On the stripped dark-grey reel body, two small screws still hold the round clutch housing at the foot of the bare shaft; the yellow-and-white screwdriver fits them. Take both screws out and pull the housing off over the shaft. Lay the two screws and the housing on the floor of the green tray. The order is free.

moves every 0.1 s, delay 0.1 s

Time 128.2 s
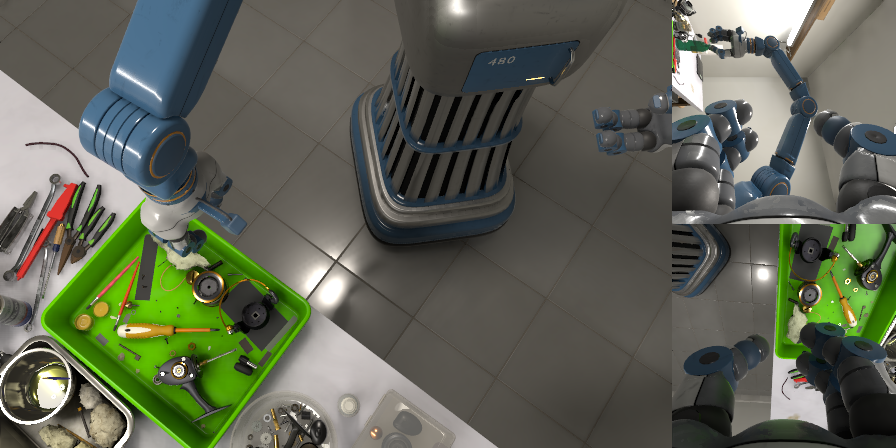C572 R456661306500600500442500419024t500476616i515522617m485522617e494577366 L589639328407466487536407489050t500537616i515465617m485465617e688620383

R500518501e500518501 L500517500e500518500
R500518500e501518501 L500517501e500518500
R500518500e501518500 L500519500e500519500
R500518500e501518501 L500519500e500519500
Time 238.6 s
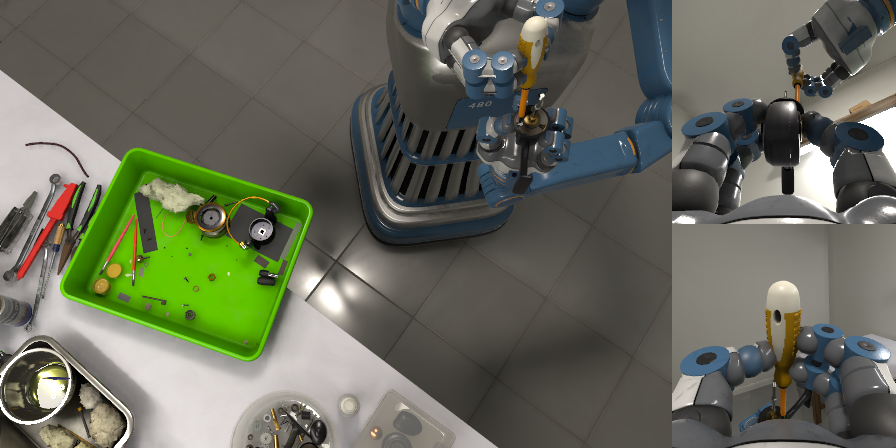C572 R547609328557483420422520440011t500483606i516518609m485515609e486595440 L560646328484402491404514522023t500523615i515478617m485478617e641693359

R501500499
hold
R500500500
hold
R500501501
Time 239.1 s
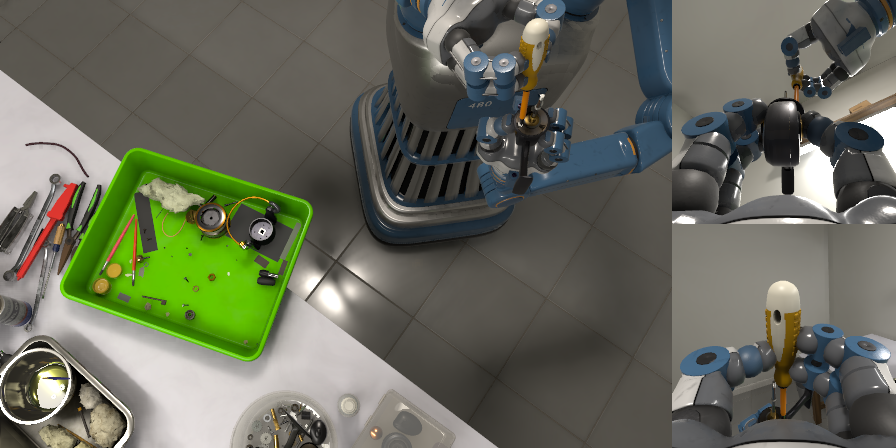C572 R547610328557483420422520440011t500483606i516518609m485515609e487595439 L560646328484402491404514522023t500523615i515478617m485478617e641693359

hold
R499500500
R499500500
R499500500
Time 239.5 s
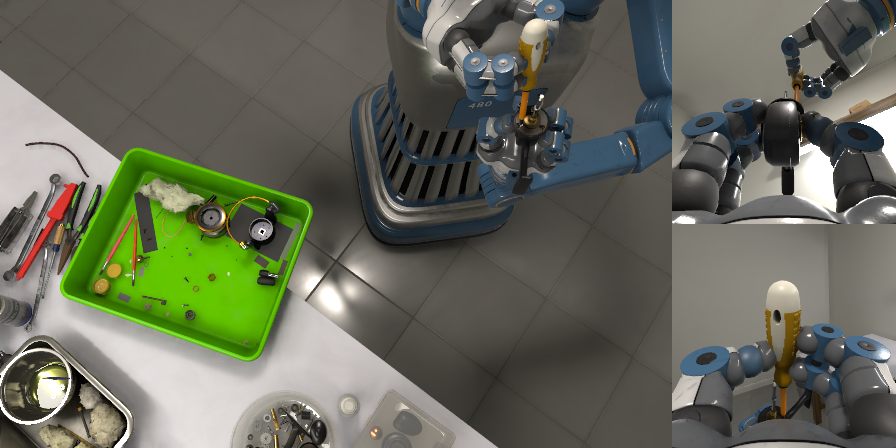C572 R547610328557483420422520440011t500483606i516518609m485515609e487595439 L560646328484402491404514522023t500523615i515478617m485478617e641693359

R499500500
hold
R499500501
hold
hold
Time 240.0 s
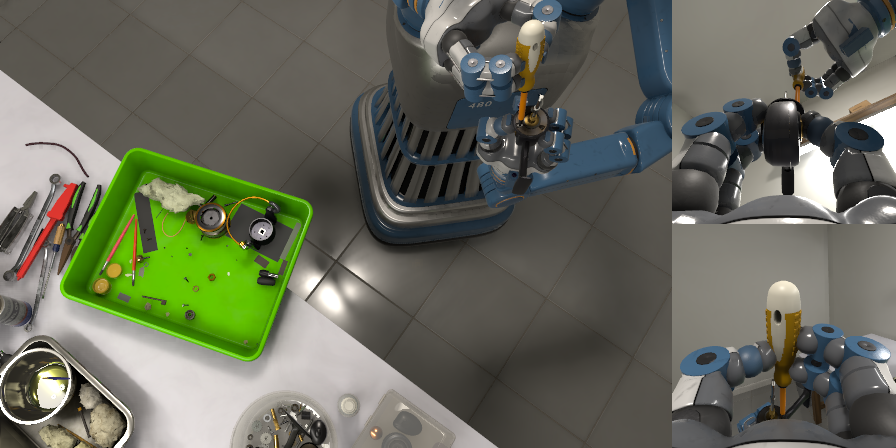C572 R546610328557483420422520440011t500483606i516518609m485515609e486595439 L560646328483402491404514522023t500523615i515478617m485478617e641693359

hold
hold
R501500501
hold
R501499502
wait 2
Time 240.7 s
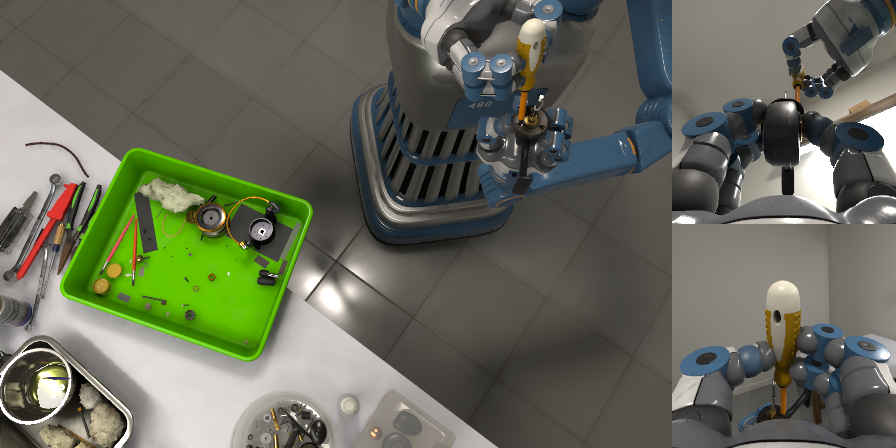C572 R547610328557483420422520440011t500483606i516518609m485515609e486595440 L560646328483402491404514522023t500523615i515478617m485478617e641693359

R500500501
hold
hold
R499499502
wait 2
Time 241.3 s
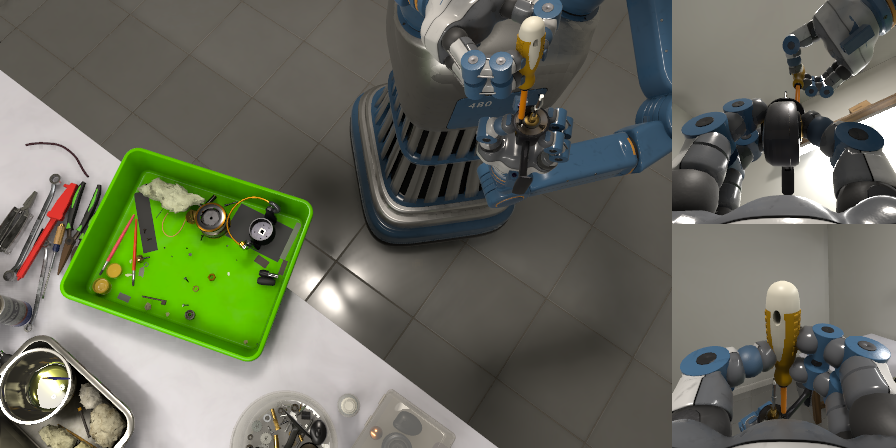C572 R546610329557483420422520440011t500483606i516517609m485515609e486595440 L560646328484402491404514522023t500523615i515478617m485478617e641693359

R501500501i499491495m501493495
hold
R500500502
hold
hold
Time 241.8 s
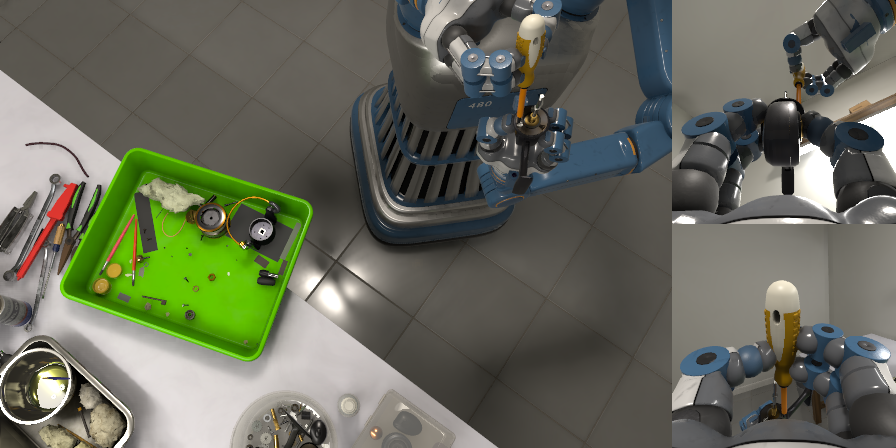C572 R546610329557483420422520440011t500483606i516517609m485516609e486596441 L560646328484402491404514522023t500523615i515478617m485478617e641693359

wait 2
R501500500
hold
R501499500
R502499500
